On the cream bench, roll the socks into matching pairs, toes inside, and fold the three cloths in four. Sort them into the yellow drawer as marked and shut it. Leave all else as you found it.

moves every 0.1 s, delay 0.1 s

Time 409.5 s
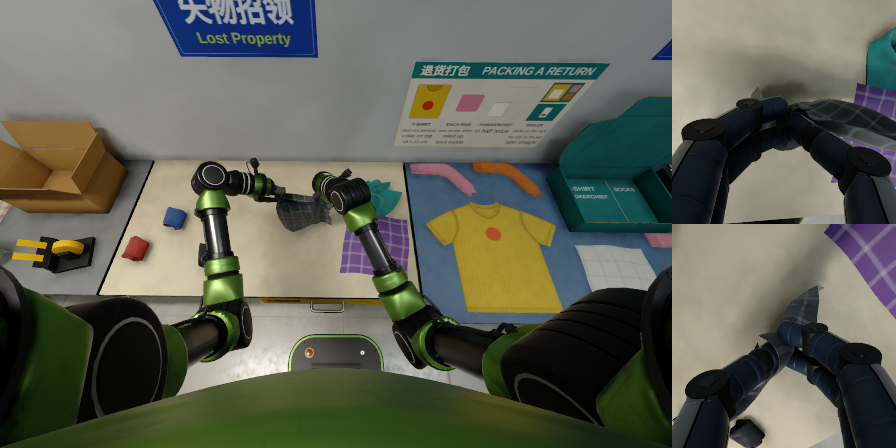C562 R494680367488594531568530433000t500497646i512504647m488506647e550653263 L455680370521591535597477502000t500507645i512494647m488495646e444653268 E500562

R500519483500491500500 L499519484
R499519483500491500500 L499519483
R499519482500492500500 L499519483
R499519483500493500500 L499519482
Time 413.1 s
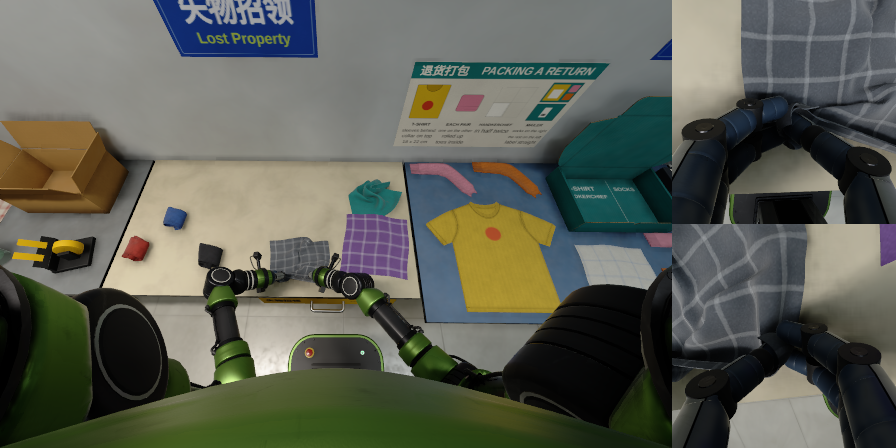C562 R489732318476594525591531473000t500497645i512503647m488506647e567654235 L450732321521591535597477502000t500507645i512494647m488495646e457653229 E500562

R500498499t500496498i500505498m500503498 L500498499t500504499i500495499m500493500
Rt500484500i500515499m500512499 Lt500512500i500487499m500486500
Rt500482501i500517500m500514500 L500499499t500514501i500486500m500485501
Rt500483501i500514501m500513501
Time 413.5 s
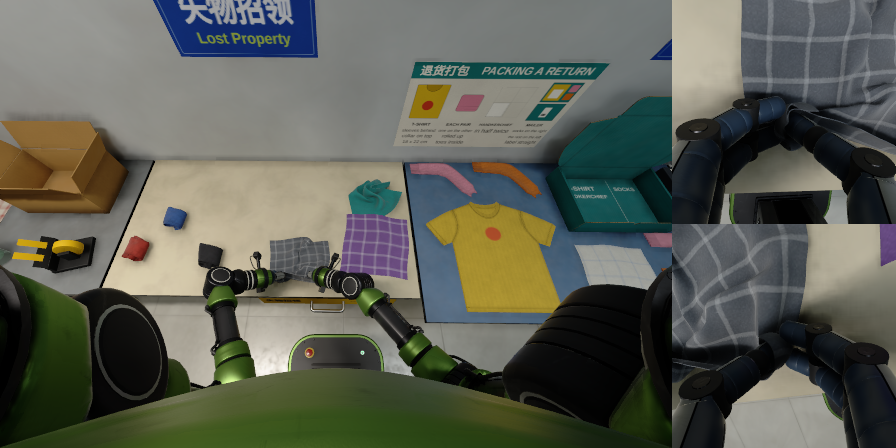C562 R489731318476594525591531473000t500493644i512508646m488508646e567654235 L450731321521591535597477502003t500510645i512490646m488490646e457653229 E500562

Rt500493501i500506501m500506501 Lt500505500i500495500m500495500
Lt500501500i500499500m500499500
Rt500501500
hold
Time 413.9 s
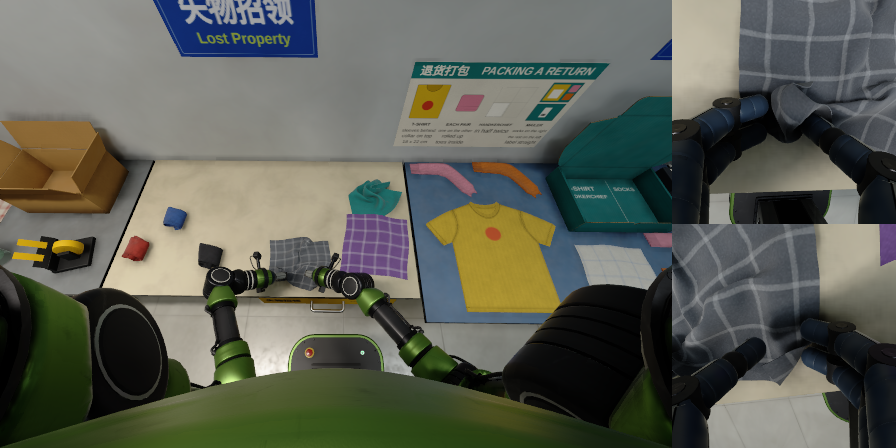C562 R489731318476594525591531473025t500478646i512520647m488520647e567654235 L450731321521591535597477502023t500521645i512480646m488480646e457653229 E500562

R500499500 L500498500
R500498500
L500498499
R500498499 L500498499
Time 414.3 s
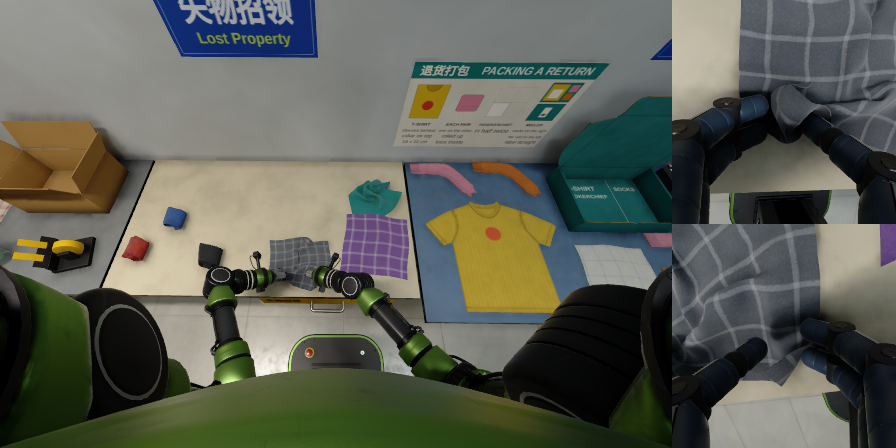C562 R489731318476594525591531473024t500479646i512520647m488520647e567654235 L450731322521591535597477503023t500521646i512480647m488480647e457653229 E500562

hold
R500498499 L501498499
R501497499 L500497499
R501493497 L499493498
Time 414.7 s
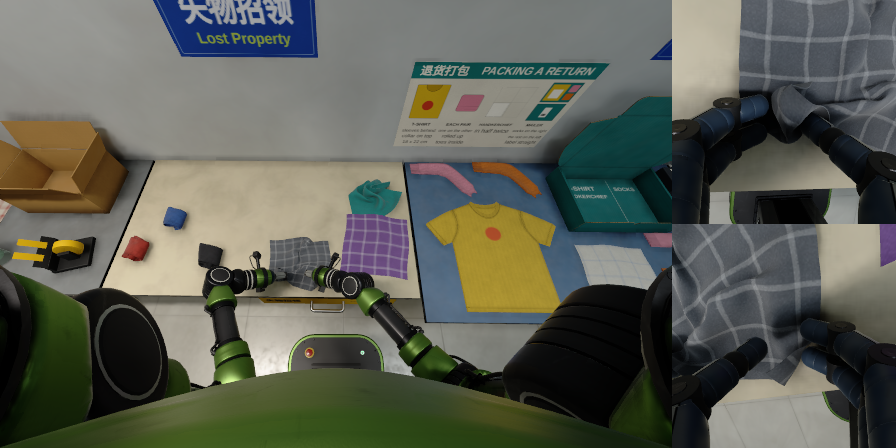C562 R488731318476594525591531473024t500479646i512520647m488520647e567654235 L450731321521591535597477503023t500521646i512480647m488480647e457653229 E500562

R502487495 L498487496
R503479495 L496479495
R504472497500499499500 L495472498499500501500
R503471506498496497500 L495471507495500503500
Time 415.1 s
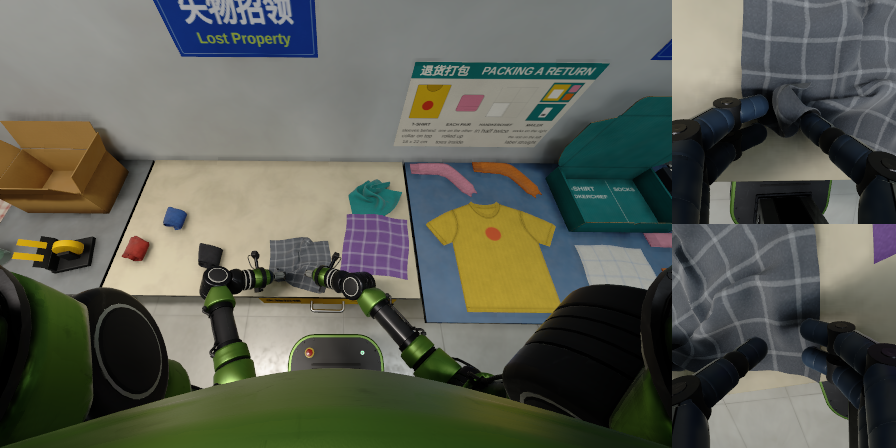C562 R489727317476594524591531473024t500479646i512520647m488520647e569654233 L449727320521591535597477502023t500521646i512480647m488480647e458653227 E500562

R502474516495492494500 L495474517492501505500
R501481527494491492500 L496481526490501506500
R500488532493490491500 L497488531489500506500
R499496535494491491500 L498496532489500506500
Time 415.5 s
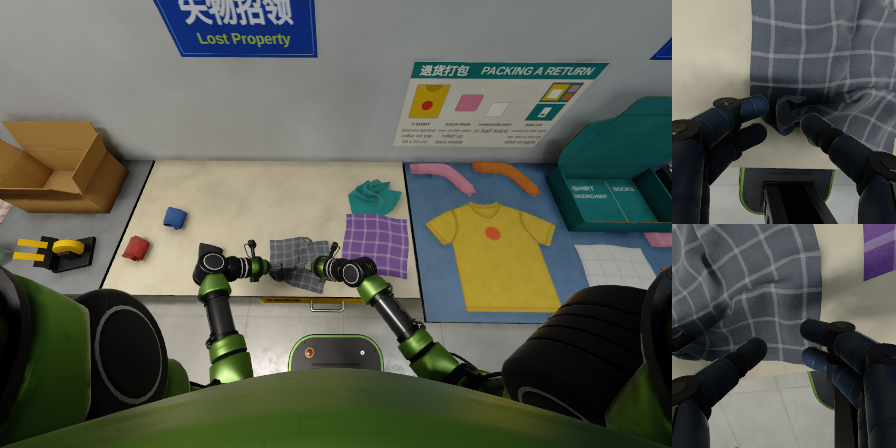C562 R490718322479596519595525479024t500479646i512520647m488520647e565655237 L447718325516595528598482503023t500521646i512480647m488480647e455654232 E500562

R499501535494491492500 L500500532490500506500
R500504534495492492500 L500503531491501505500
R499504534495492493500 L501504530492501505500
R499505534495492492500 L501506529492500505500
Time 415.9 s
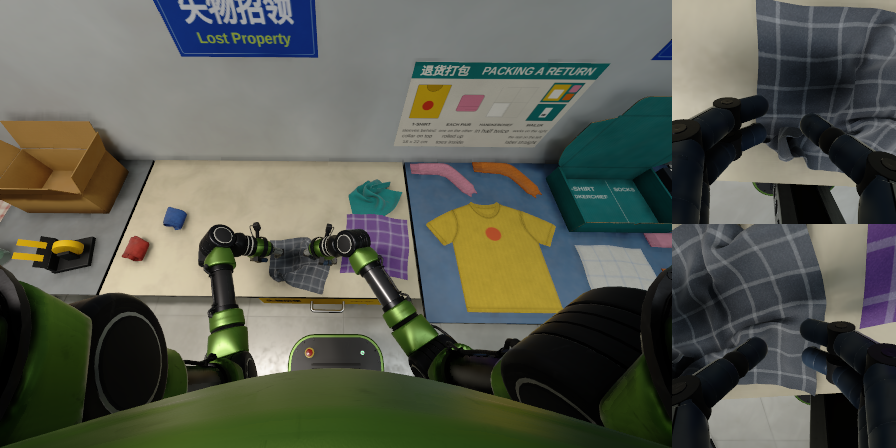C562 R490718333488599510598514488024t500479646i512520647m488520647e556655251 L447717336509598515599490505023t500521646i512480647m488480647e449655244 E500562

R498507534495492493500 L501507529491500506500
R499510533495493493500 L500510529492500505500
R500513530496494495500 L500512528494500504500
R500513524497496496500 L500513522496500503500
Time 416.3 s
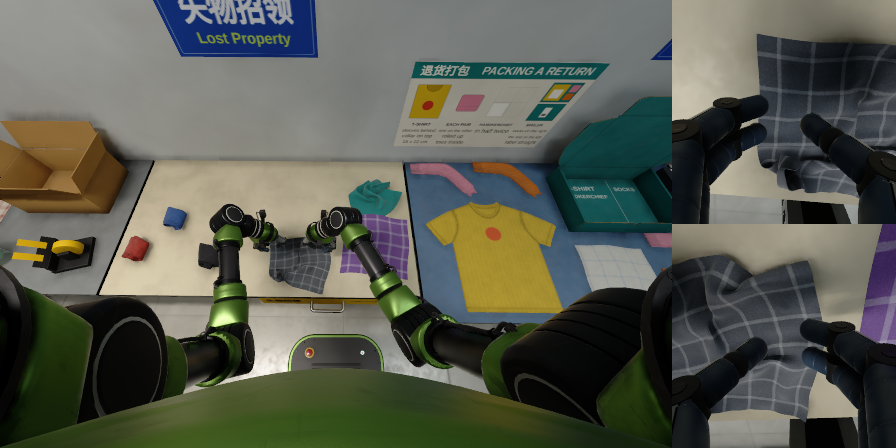C562 R490720345496600503600504497024t500479646i512520647m488520647e548652267 L447720346502600505600497505023t500521646i512480647m488480647e446655259 E500562

R500511517498497497500 L500511515497500502500
R501506509 L501506507
R501502503 L501502503
hold
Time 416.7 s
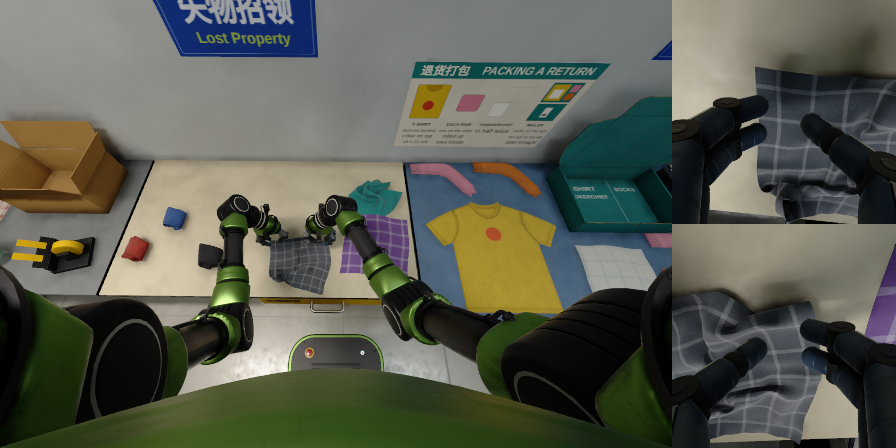C562 R490725352500600499600500501024t500479646i512520647m488520647e544649277 L447725352500600500600500505023t500521646i512480647m488480647e444653267 E500562

L500499499
hold
hold
hold
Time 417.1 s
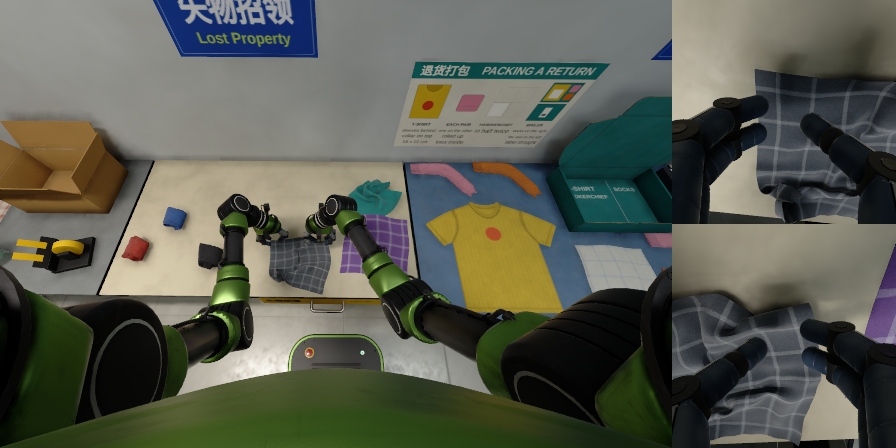C562 R490725353500600499600500502024t500479646i512520647m488520647e544649277 L447725353500600500600500505023t500521646i512480647m488480647e444653268 E500562

R501501496500499500500 L501501500
R501503493 L501504500
R502506489501498500500 L501507501
R502508486501497500500 L500509501500499501500
R502510485500496500500 L500511502
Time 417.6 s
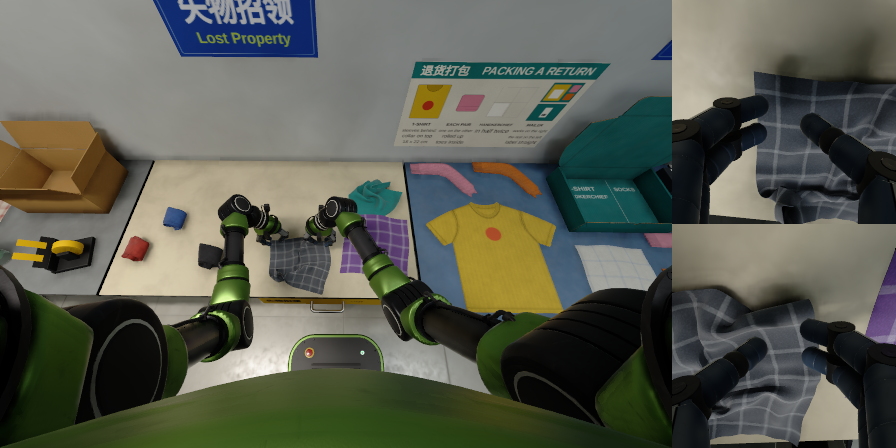C562 R490726351500600499600500503024t500479646i512520647m488520647e544649276 L447726353500600500600500505023t500521646i512480647m488480647e444653269 E500562

R502512486 L500512502
R502513489500498500500 L500513501500499500500
R502515491 L500513501
R501513493 L500512500
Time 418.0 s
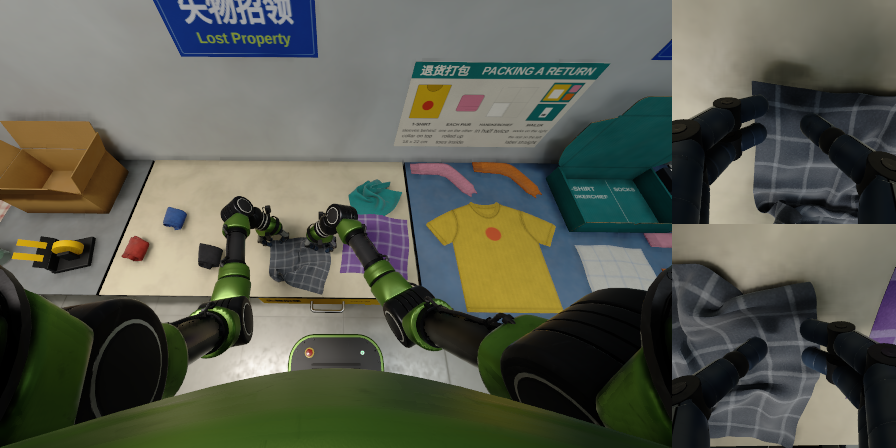C562 R490730347500600500600500506024t500479646i512520647m488520647e545650273 L446731354499600500600501507023t500521646i512480647m488480647e444652271 E500562

R501510496 L500509500
R501506498 L500505499
hold
hold
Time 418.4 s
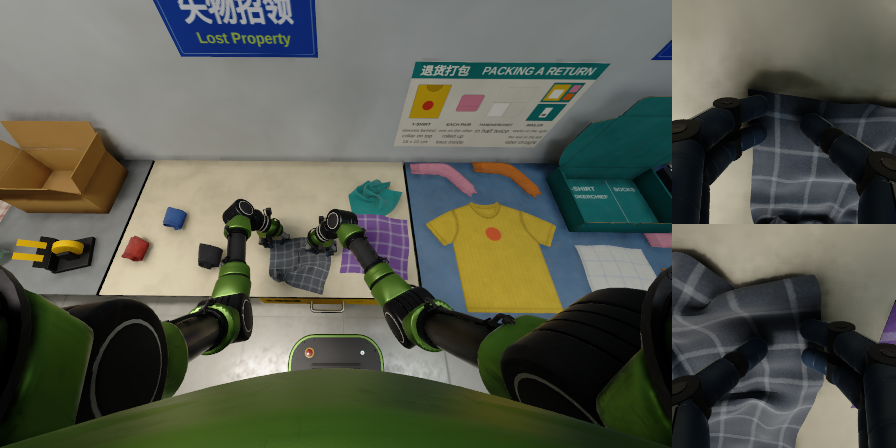C562 R491734345500600500600500507024t500479646i512520647m488520647e545650273 L446734354499600500600501507023t500521646i512480647m488480647e444652272 E500562

hold
Rm500499500
R500500499 L501501499
R500501499
Rm500500499
hold
L500501499
Ri500499500
Rm500500501
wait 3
Rt500505500i500495500m500495500 L500502499t500495500i500505500m500505500
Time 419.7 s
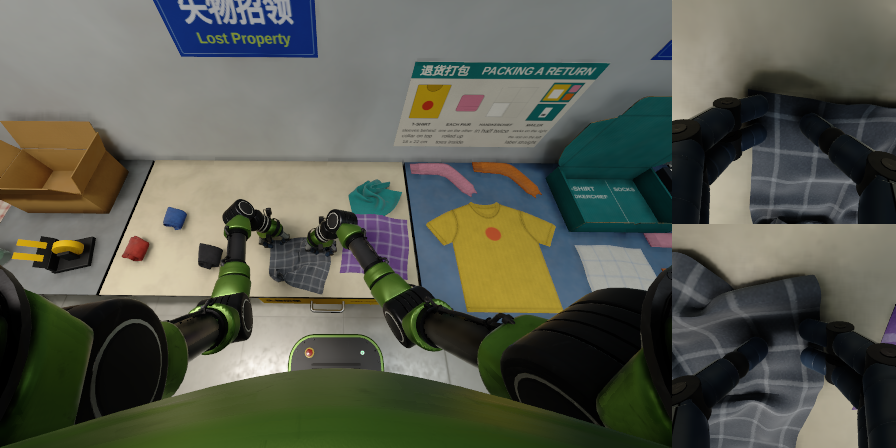C562 R490734345500600500600500507023t500479645i512519647m488519647e545650274 L446734355500600500600500507023t500520645i512480647m488480647e443652273 E500562

R501501499
Rt500505500i500495500m500495500 Li500505500m500505500
Rt500505500i500495500m500495500 L500501499t500496500i500505500m500505500
Rt500505500i500495500m500495500 Lt500496500i500505500m500505500
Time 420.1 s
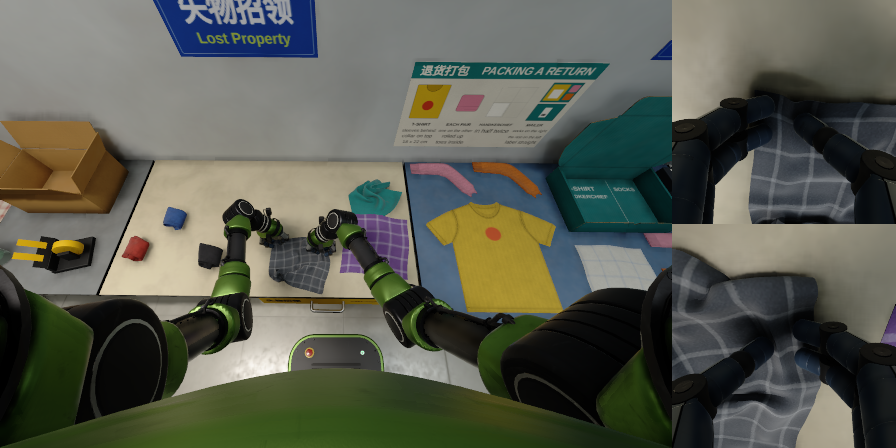C562 R491735345500600500600500507013t500484645i512514647m488514647e545650274 L446735355499600500600501507013t500516645i512485646m488485646e443652273 E500562

Rt500505500i500495500m500495500 Lt500496500i500505500m500505500
Rt500505500i500495500m500495500 L501502499t500496500i500505500m500505500
Rt500505500i500495500m500495500 Lt500496500i500505500m500505500
R501502498t500504500i500495500m500495500 Lt500496500i500505500m500505500
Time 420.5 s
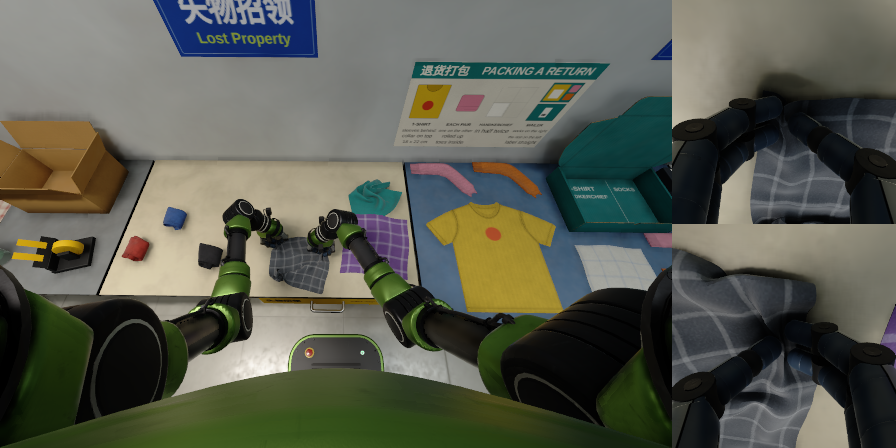C562 R491735345500600500600500507001t500490645i512509647m488509647e545650274 L446735355499600500600501507003t500511645i512491646m488490646e443652273 E500562

Rt500505500i500495500m500495500 Lt500496500i500505500m500505500
Rt500505500i500495500m500495500 Lt500496500i500505500m500505500
R501502499t500501500i500494500m500494500 Lt500496500i500505500m500505500
R501502499t500505498i500496498m500496498 Lt500501500i500506500m500505500
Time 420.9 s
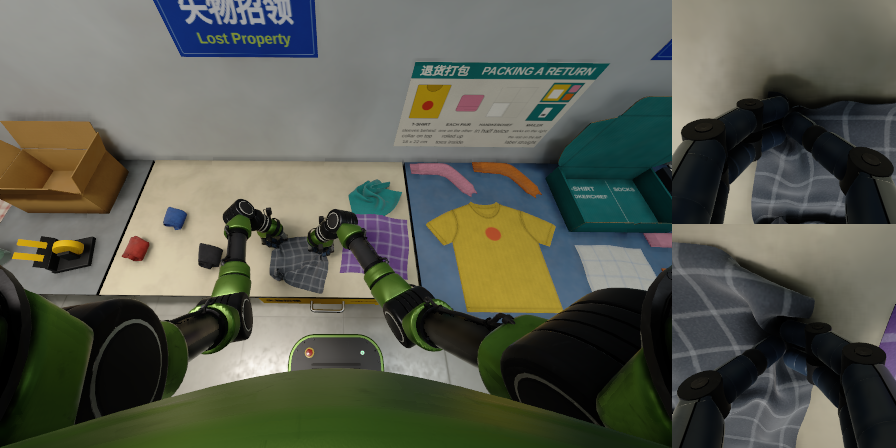C562 R490734346500600500600500507000t500492647i512506648m488506648e545650274 L446734355499600500600501507000t500508645i512495647m488495647e443652273 E500562

Rt500512494i500491495m500490495 Lt500496499i500504499m500503499
Rt500518491i500487493m500487493 L500502498t500489495i500509496m500508496
R501501499t500519490i500485493m500485493 Lt500483492i500512493m500511494
Lt500483491i500513493m500512494
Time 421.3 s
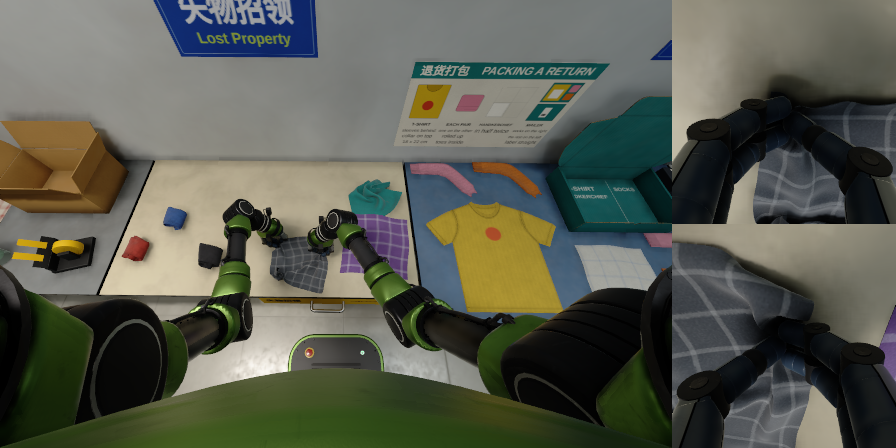C562 R490734346500600500600500507000t500492646i512505647m488505647e545650274 L446734355499600500600501507000t500508646i512497647m488498646e443652273 E500562

R501501498
L501501499m500510495
hold
hold
R501502499 L500502499
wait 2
R501501499
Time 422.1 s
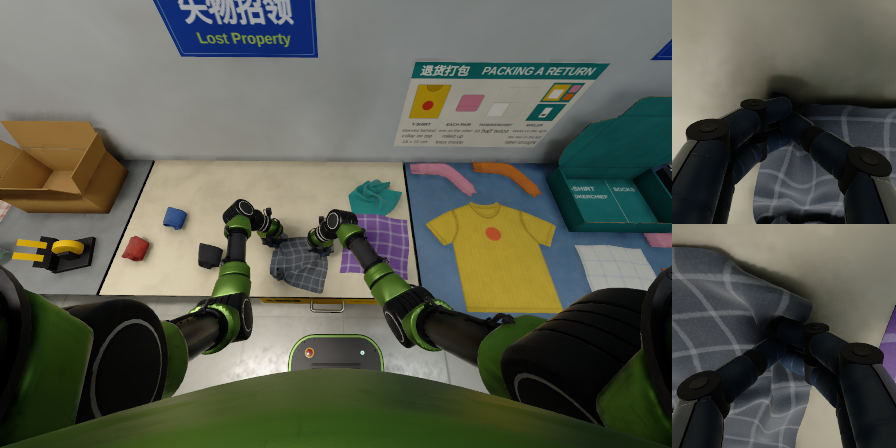C562 R490734345500600500600500507000t500493646i512504647m488504647e545650274 L446735355499600500600501507000t500506645i512497647m488499646e443652273 E500562

L501501499
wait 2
R500497498502500500500
R500492498504500501500
R499485497506500501500
R499479497508500501500
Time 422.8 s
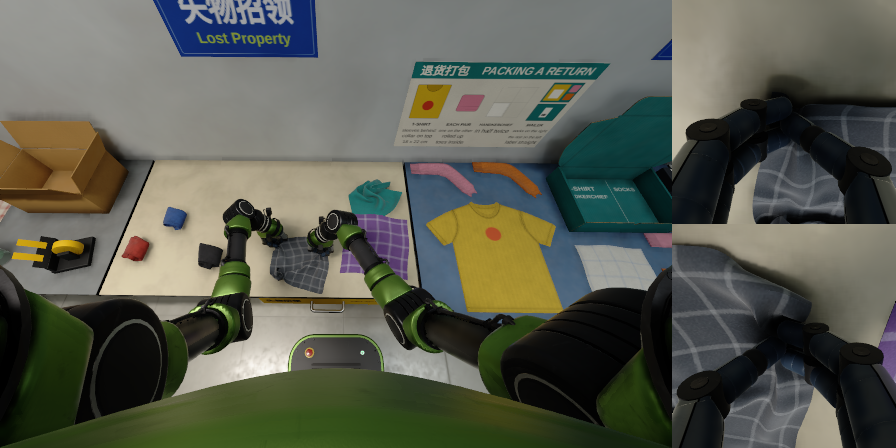C562 R490734345500600502600500507000t500493646i512504647m488504647e545651272 L446734355499600500600501507000t500506645i512497647m488499646e444652272 E500562

R498476496509500501500 L500500498
R497475497510500501500
R497475496510500501500 L500499499
R497475497510500501500
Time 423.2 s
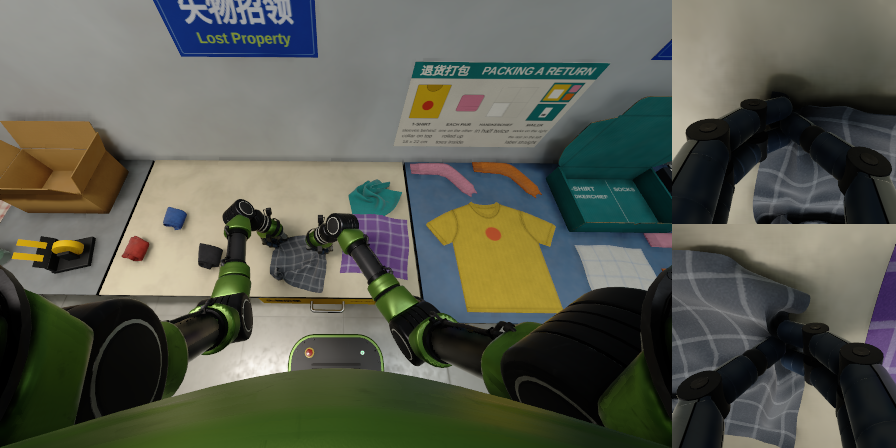C562 R490726344499599512600500507000t500493646i512504647m488504647e548653265 L446734355499600500600501507000t500506644i512497647m488499646e443652272 E500562

R498479497509500500500
R499484498507499500500 L501499499
R500491498
hold
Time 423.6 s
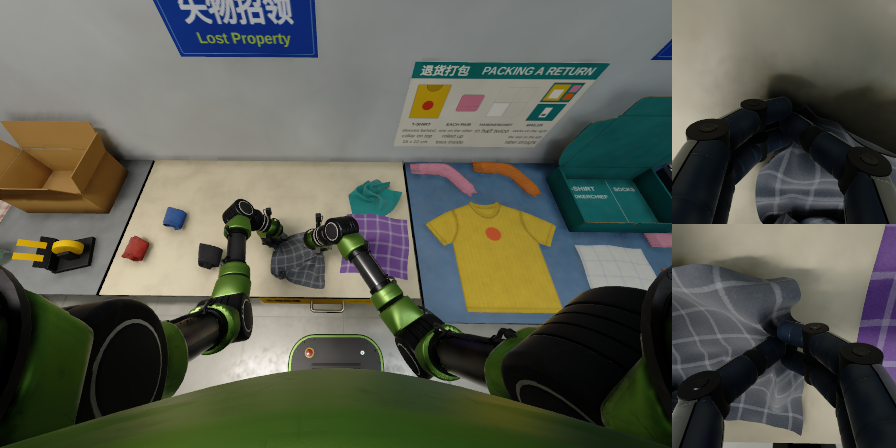C562 R489718344498597523600500507000t500493646i512504647m488504647e551654259 L446734355499600500600501507000t500506644i512497647m488499645e443652272 E500562

Lt500485493
hold
hold
hold
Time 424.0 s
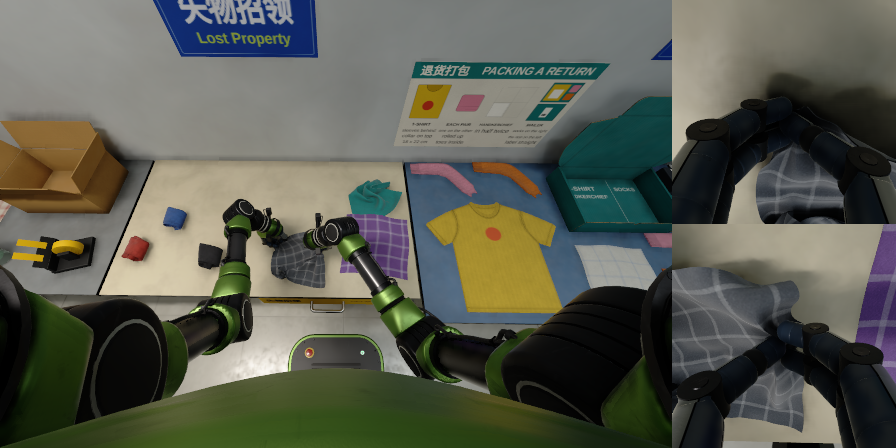C562 R489717344498597524600500508000t500493646i512504647m488504647e551654258 L446734354499600500600501507000t500506644i512497647m488499646e444652272 E500562

hold
hold
hold
R500502499498501499500
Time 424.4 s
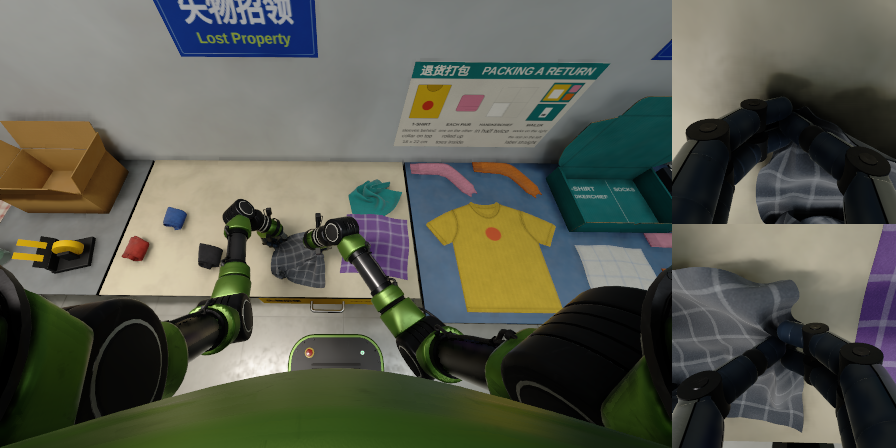C562 R489717344498597524600500508000t500493646i512504647m488504647e551654258 L446734354499600500600501507000t500505645i512497647m488499646e444652272 E500562

R500505499496501498500
R499509499494501496500
R499513499492500495500
R499515499491500494500
